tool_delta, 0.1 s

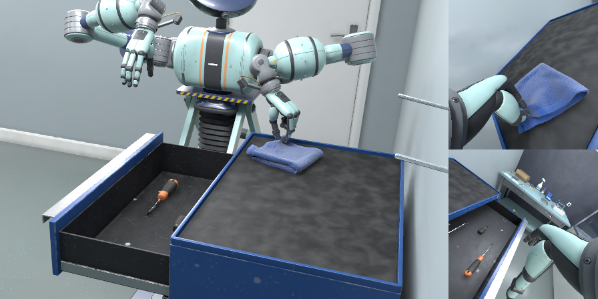R -212 438 1591, 0 100 0, -29 0 -96, 96, tips 15 -12 123, 21 106 124, 4 106 125, -13 107 122. L 199 579 1531, 3 100 -1, -78 2 63, 0, tips 16 -37 123, 16 -58 124, 7 -45 62, -10 -43 56. Camera 779, 2 38 93, 100 -6 0

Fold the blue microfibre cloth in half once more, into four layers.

R500500500 L501506507500500500500t500500499i500500499m500502504r500502504
